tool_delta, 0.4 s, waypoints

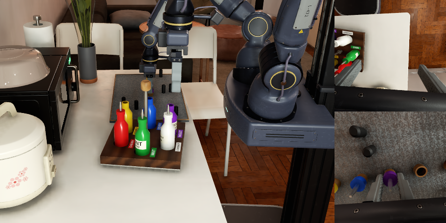R -58 696 1628, 0 100 0, -3 0 -100, 26. L 30 364 925, 0 100 0, -3 0 -100, 110. Base. Camera 1474, 1 44 90, 100 -2 0

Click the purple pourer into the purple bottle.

R503510457500500499474 L500500500 B500500500
